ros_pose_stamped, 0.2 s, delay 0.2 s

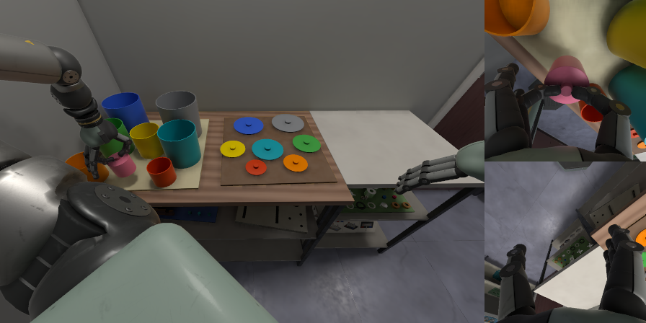R 544 -129 235, 0 0 -100, 0 100 0, 126, tips 0 -75 145, 23 74 147, 0 74 147, -23 74 147. L 186 672 119, 1 0 -100, 100 -3 1, 13, tips 0 18 128, 23 -78 145, 0 -13 130, -23 -78 145. Base. Head 40 45. Camera 115 54 562, 54 45 -71, 64 -77 0
right_pose: {position: {x: 0.5445, y: -0.1287, z: 0.2355}, orientation: {x: -0.001, y: -1.000, z: 0.000, w: 0.000}}
right_gripper: {position: 0.1261}
right_thumb: {thumb_x: 0.0000, thumb_y: -0.0753, thumb_z: 0.1451}
right_index: {index_x: 0.0230, index_y: 0.0736, index_z: 0.1467}
right_middle: {middle_x: 0.0000, middle_y: 0.0736, middle_z: 0.1467}
right_ring: {ring_x: -0.0230, ring_y: 0.0737, ring_z: 0.1467}
left_pose: {position: {x: 0.1860, y: 0.6723, z: 0.1187}, orientation: {x: 0.719, y: 0.695, z: 0.003, w: 0.002}}
left_gripper: {position: 0.0134}
left_thumb: {thumb_x: 0.0000, thumb_y: 0.0180, thumb_z: 0.1278}
left_index: {index_x: 0.0230, index_y: -0.0778, index_z: 0.1449}
left_middle: {middle_x: 0.0000, middle_y: -0.0131, middle_z: 0.1299}
left_ring: {ring_x: -0.0230, ring_y: -0.0777, ring_z: 0.1453}
base: {forward: 0.0000, left: 0.0000, turn_left: 0.000}
head: {pan: 0.699, tilt: 0.787}

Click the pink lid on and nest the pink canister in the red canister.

right_pose: {position: {x: 0.5450, y: -0.1276, z: 0.2345}, orientation: {x: 0.000, y: -1.000, z: 0.001, w: 0.001}}
left_pose: {position: {x: 0.2147, y: 0.6303, z: 0.1748}, orientation: {x: 0.775, y: 0.632, z: -0.001, w: 0.005}}
left_gripper: {position: 0.0000}
left_thumb: {thumb_x: 0.0000, thumb_y: 0.0050, thumb_z: 0.1204}
left_index: {index_x: 0.0230, index_y: -0.0775, index_z: 0.1451}
left_middle: {middle_x: 0.0000, middle_y: 0.0088, middle_z: 0.1147}
left_ring: {ring_x: -0.0230, ring_y: -0.0773, ring_z: 0.1455}
head: {pan: 0.697, tilt: 0.787}
